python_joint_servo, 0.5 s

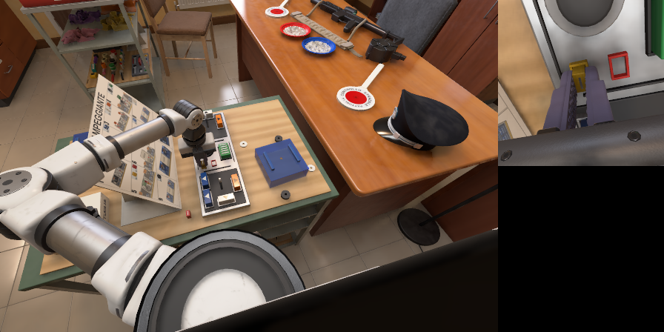R joints -57 90 105 109 95 76 -53, 706 28 53, 0 0 -100, 0 -100 0, 11. Torso joints 614. Base. Camera 239 -19 674, 54 -15 -83, -26 -97 0
arm.servo_j([-0.992, 1.572, 1.829, 1.898, 1.656, 1.328, -0.919])
arm.gripper.move(0.011)
torso.move(0.614)
base.move(0.000, 0.000, 0.000)

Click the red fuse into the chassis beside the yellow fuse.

arm.servo_j([-0.996, 1.583, 1.809, 1.908, 1.640, 1.344, -0.922])
arm.gripper.move(0.028)
